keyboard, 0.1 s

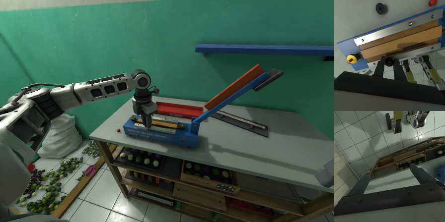R 337 209 74, 0 100 0, -93 0 38, 110. L -92 336 393, 0 100 0, 71 0 -70, 23. Base. Camera 429, 0 56 83, 100 0 0

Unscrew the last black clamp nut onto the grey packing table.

L> q6 x23
